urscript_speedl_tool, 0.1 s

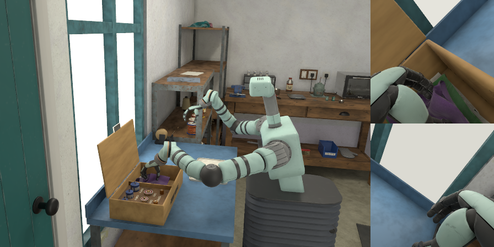R 46 548 1929, -20 95 -22, -97 -17 17, 43, tips 13 12 105, 18 67 105, 3 67 105. L -148 718 1466, 0 99 11, 97 2 -24, 45, tips 13 -10 104, 18 -68 105, 4 -68 105. Base. Camera 758, 1 28 96, 100 -3 0

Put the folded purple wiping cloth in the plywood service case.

speedl(in_tool([0.000, 0.000, 0.000, 0.00, 0.00, 0.00]), a=5) # right
rq_move(117) # right
set_thumb([0.000, 0.000, 0.000]) # right
set_index([0.000, 0.000, 0.000]) # right
set_middle([0.000, 0.000, 0.000]) # right
speedl(in_tool([-0.002, -0.001, 0.009, 0.00, 0.00, 0.00]), a=5) # left
rq_move(112) # left
set_thumb([0.000, 0.000, 0.000]) # left
set_index([0.000, 0.000, 0.000]) # left
set_middle([0.000, 0.000, 0.000]) # left
set_base([0.000, 0.000, 0.00])
